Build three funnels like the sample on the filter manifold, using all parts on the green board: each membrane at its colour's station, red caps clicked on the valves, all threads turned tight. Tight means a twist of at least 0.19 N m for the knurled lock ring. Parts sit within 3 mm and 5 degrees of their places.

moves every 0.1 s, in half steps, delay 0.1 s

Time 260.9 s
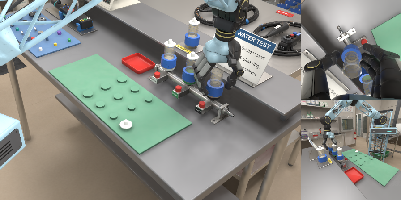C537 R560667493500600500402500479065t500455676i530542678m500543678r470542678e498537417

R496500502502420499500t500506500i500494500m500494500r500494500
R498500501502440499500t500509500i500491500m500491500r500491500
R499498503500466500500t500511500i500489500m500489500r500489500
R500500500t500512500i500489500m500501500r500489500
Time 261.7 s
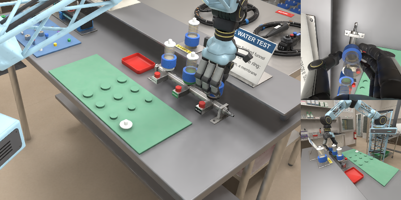C537 R560667494501600500433500426053t500464676i530532678m500540678r470532678e501540411

R500498500500502500500t500514497i500494499m500488499r500494499
R499498498500522500500
R499498498500550500500i500496499m500487498r500496499
R499500498500576500500t500513497m500486498
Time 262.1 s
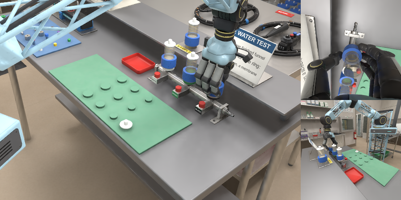C537 R560667494501600500430500429051t500465675i530528677m500539678r470528677e501540412

R500500496500594500500t500514497i500498500
R500500496500602500500r500499500
R498500496499604498500
R498500496499604498500
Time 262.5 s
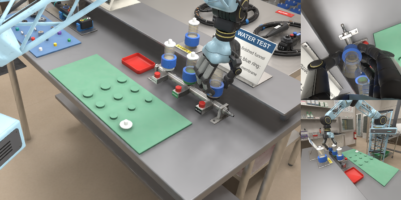C537 R560667493500600500402500480051t500465676i530527677m500539678r470526676e497537417

R496500497500604500500
R495500496500604500500
R496500497498602501500
R495500498497602499500
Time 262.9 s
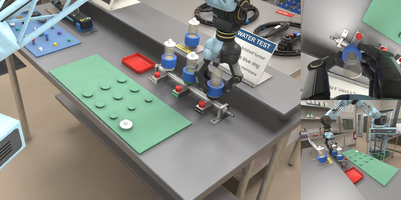C537 R560667493500600500413500549051t500465676i530527677m500539679r470526676e493534424

R495500498499604498500
R493500499499604498500
R494500501500604500500
R494500501500602500500
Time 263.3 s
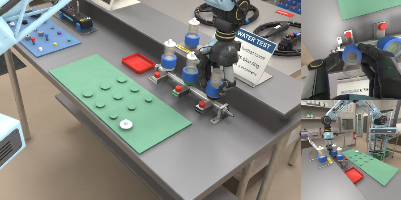C537 R560667492500600500466500594051t500465676i530527677m500539679r470526676e487532431

R494500501500602500500
R495500503498604501500
R494500506498604501500
R494500506498604501500
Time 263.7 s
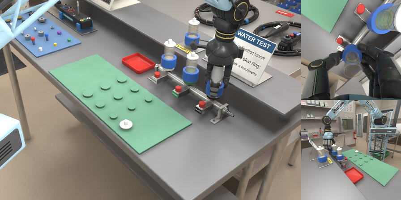C537 R559667492500600500535500594051t500466676i530527677m500540679r470526676e483531437

R496500505500602500500
R497500506500602500500
R497500506500604500500
R498500508498604501500
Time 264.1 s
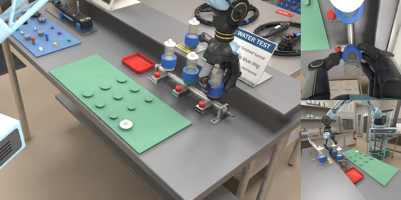C537 R559667492499600500587500548051t500466676i530527677m500540679r470526676e478531444

R499500507498604501500
R499500507498602501500
R501500506500602500500
R501500506500602500500
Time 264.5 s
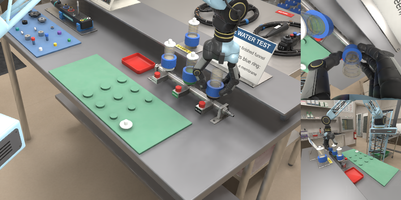C537 R559667493499600500598501479051t500466676i530527677m500540679r470526676e472533452

R503500505500604500500
R502500504500604500500
R502500504500604500500
R504500503500602500500
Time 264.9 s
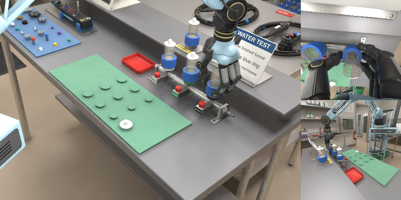C537 R559667493500600500561500421051t500466676i530527677m500540679r470526676e468536459

R504500503500602500500
R503500501500600500500t500512497i500498499m500484497
R502500499500600500500
R502500499500598500500
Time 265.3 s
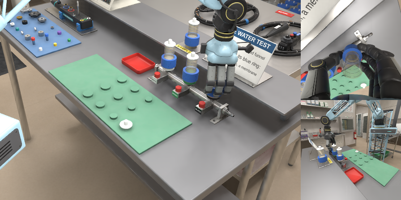C537 R559667494500600500494500400051t500466676i530527677m500540679r470526676e463540465

R502500499500596500500
R501500497500596500500
R501500497500596500500e477526528
R499500498499590498500
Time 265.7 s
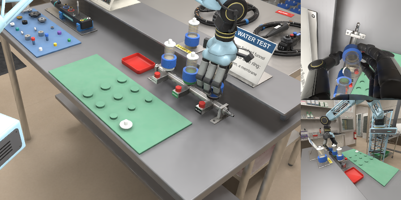C537 R560667494500600500433500426050t500466676i530527677m500540679r470526676e460545470

R499500498499578498500
R499498498500556500500t500507498i500499500m500492499
R497498499500528500500t500501500i500499500m500499500
R497498499500508500500t500499500i500501500m500501500r500501500
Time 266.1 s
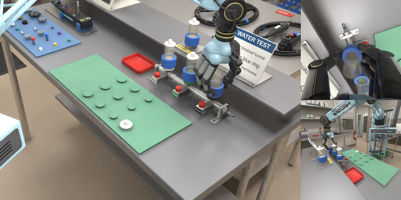C537 R560667493500600500404500471051t500465676i530527677m500539679r470526676e457549475

hold
Rt500500499i500502500m500501500r500502500
Ri500502500m500502500r500502500
Rt500497500i500505500m500505500r500505500
Rt500492500i500512501m500507500r500512501
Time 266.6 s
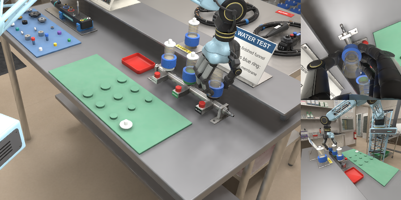C537 R560667493500600500403500475055t500462676i530528677m500541679r470527676e456549475

Rt500490500i500512501r500513501
Rt500494500i500510501m500503499r500511501
R500498500500490500500m500500499r500506501
R500500500500462500500m500498500
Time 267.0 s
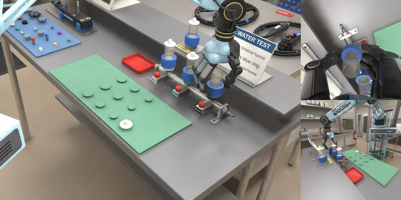C537 R560667493500600500403500475069t500455676i530540678m500547679r470540677e456549475

R500500500500434500500t500501500m500497500
R500500500500414500500m500497500
R499498503502408499500m500497500
R498500501500404500500
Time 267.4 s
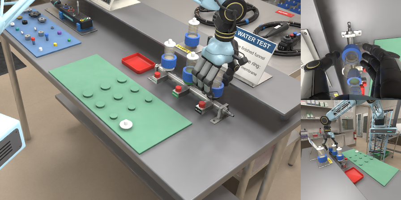C537 R560667494500600500420500440066t500455676i530542678m500545678r470542678e458546472

R498500501500402500500
R498500501500400500500
R497500499501400502500e518482474
R497498499501402502500
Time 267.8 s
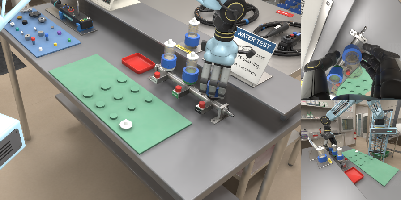C537 R559667494500600500476500403064t500455676i530542678m500543678r470542678e462541467

R497500499500402500500
R498498501502402499500
R497498499500400500500
R499500498501400502500
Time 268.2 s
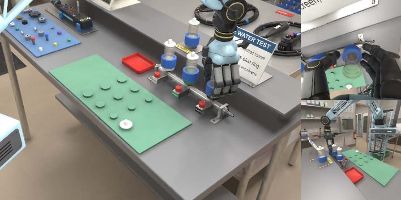C537 R559667494500600500544500410064t500455676i530542678m500543678r470542678e466538461

R499500498501398502500
R501498497500398500500
R498498496500396500500
R497500499500396500500
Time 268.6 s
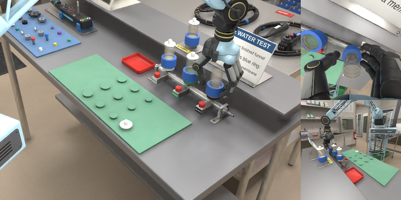C537 R559667493499600500592500460064t500455676i530542678m500543678r470542678e471534454

R501500497501396502500
R501498497501396502500
R501500497500396500500
R501500497500396500500
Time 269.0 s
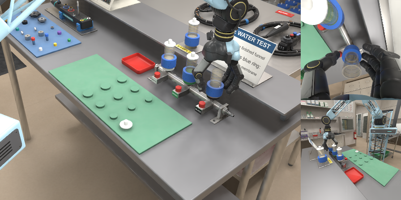C537 R559667493499600499595501532064t500455676i530542678m500543678r470542678e476532447

R501500497500396500500
R502498499501396502500
R502500499501396502500
R502500499500396500500
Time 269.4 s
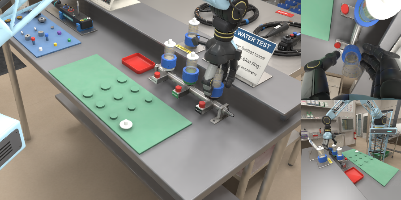C537 R559667493500600499550501587064t500455676i530542678m500543678r470542678e481531440

R502500499500398500500
R500498500500398500500
R503500501501396502500
R502500499500396500500
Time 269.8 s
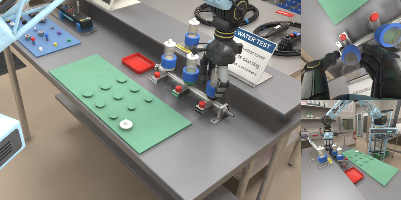C537 R559667493501600499480501598064t500455676i530542678m500543678r470542678e486531433

R503500501500396500500
R499500503502396499500
R501500502501396502500t500501500m500499500r500499500
R503500501501408502500t500504500i500496500m500496500r500496500
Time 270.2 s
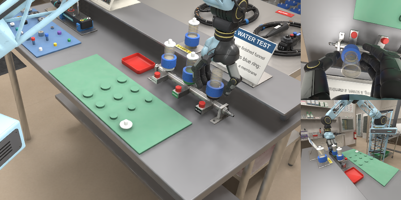C537 R560667493501600499419501559064t500455676i530542678m500543678r470542678e491533425

R501498502500424500500t500508500i500493500m500492500r500492500
R498500501500452500500t500511500i500489500m500489500r500490500
Rt500512500i500488500m500500499r500488500
Rt500501500i500501500m500499500r500500499
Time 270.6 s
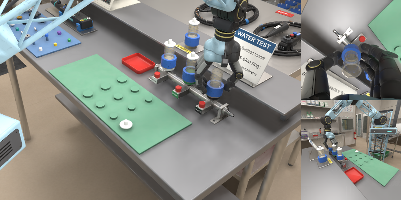C537 R560667493501600500400501509054t500461676i530536678m500538679r470536678e495535420

Rt500505498i500502499m500496498r500501499
R497500499500500500500t500509497i500500499m500490498r500500499
Rt500512496i500496499m500490498r500496499
Rt500514496i500494499m500488498r500494499
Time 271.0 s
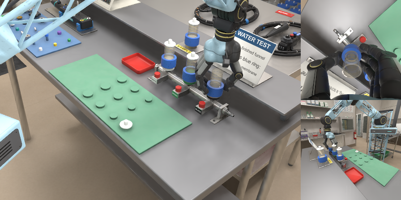C537 R560667493501600500400501508052t500463676i530534677m500539678r470533677e495535420

R500500500500508500500i500495499r500495499
R497500499500534500500
R497498499500562500500t500513497i500498500m500487498r500498500
R496498497500586500500m500486498r500498500
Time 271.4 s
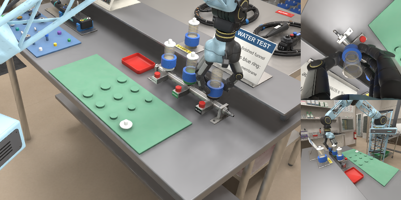C537 R560667493501600500401501516051t500465675i530528676m500539678r470527676e495535420

R496500497500596500500i500499500
R496500497499600498500
R496500500499602498500
R494500501499602498500
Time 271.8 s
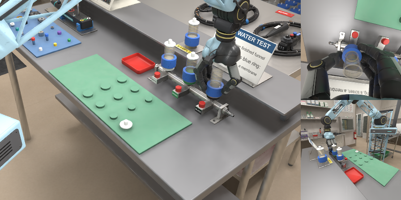C537 R560667493500600500429500571050t500465675i530527676m500539678r470526676e491533426

R494500501500602500500
R494500501498600501500
R495500503498600501500
R495500503498600501500
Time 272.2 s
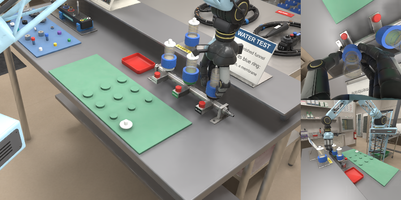C537 R560667492500600500491500600050t500465675i530527676m500539678r470526676e486531433

R495500503500602500500
R496500505500602500500
R496500505497602499500
R497500506497600499500
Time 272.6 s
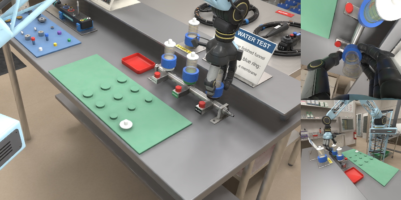C537 R559667492500600500557500582050t500465675i530527676m500539678r470526676e481531440

R497500506500600500500
R497500506500602500500
R498500505500602500500
R499500507498600501500
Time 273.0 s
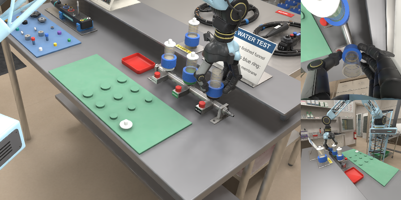C537 R559667492500600500596500526050t500465675i530527676m500539678r470526676e476532447

R499500507500600500500
R501500506500602500500
R501500506500602500500
R501500506500600500500
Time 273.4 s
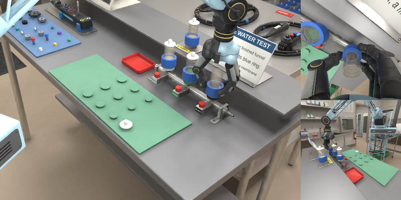C537 R559667493500600500591500458050t500465675i530527676m500539678r470526676e471534454

R503500505500600500500
R502500504500602500500
R502500504500602500500
R504502503500602500500
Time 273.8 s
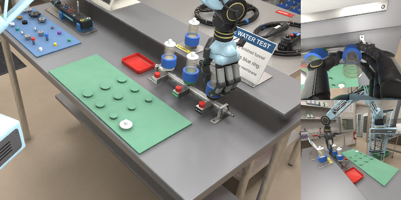C537 R559667494500600500543500410050t500466675i530527676m500539678r470526676e466537461

R503502501500600500500
R503500501502600499500
R502502499502598499500e474524532
R502502499500598500500
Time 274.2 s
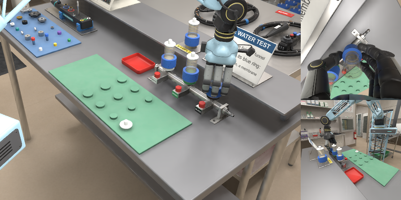C537 R559667494500600500475500403050t500466675i530527676m500539678r470526676e462542467

R502502499500590500500
R501500497500572500500
R499500498500548500500
R499500498500526500500
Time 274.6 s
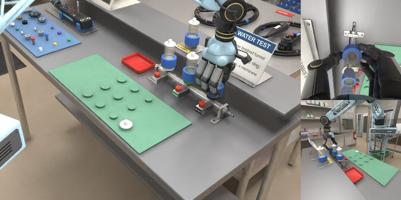C537 R560667494500600501424501435051t500465675i530527676m500539678r470526676e459546472

hold
hold
Rt500512497i500499500
Rt500506499m500493499
Rt500499500i500501500m500500501
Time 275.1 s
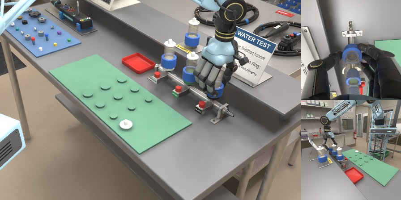C537 R560667494500600501418501443052t500465676i530527677m500540679r470526676e458547473

Rm500501500r500501500
R499500498
Rt500500499i500502500m500501500r500502500
Rt500499500i500502500m500502500r500503500
Rt500495500i500508501m500505500r500507501
R500498500t500491500i500513501m500507499r500513501
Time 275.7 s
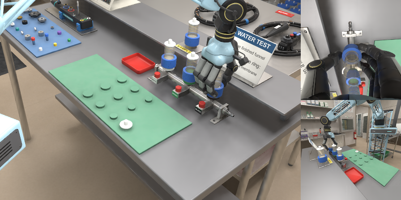C537 R560667494500600501417501444056t500462675i530529677m500541679r470527676e458547473

R500492500t500491500m500505499r500513501
R500482500t500495501m500502500
R500462500t500499501m500499500
R500444500t500501500m500497500
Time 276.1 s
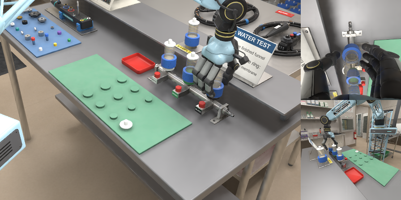C537 R560666494500600500417501444069t500455676i530541678m500547678r470540677e458546473

R500428500
R500422500m500497500
R497426499m500497500
R495436498i500501501m500498500r500501501
